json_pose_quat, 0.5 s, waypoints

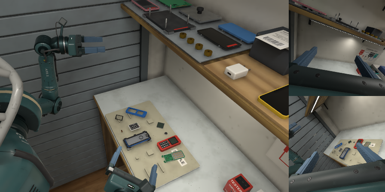R 401 2 278, 46 87 -19, 78 -49 -39, 110. L 370 445 442, 100 -5 -7, -4 -99 13, 110. Base. Camera 314 -335 832, 23 72 -65, 96 -28 2
{"right": {"position": [0.401, 0.002, 0.278], "rotation": [0.434, -0.727, -0.255, -0.467], "gripper": 0.110}, "left": {"position": [0.370, 0.445, 0.442], "rotation": [0.061, 0.731, 0.032, 0.679], "gripper": 0.110}, "base": [0.000, 0.000, 0.000]}

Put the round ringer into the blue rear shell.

{"left": {"position": [0.371, 0.445, 0.442]}, "base": [0.031, -0.022, 0.098]}
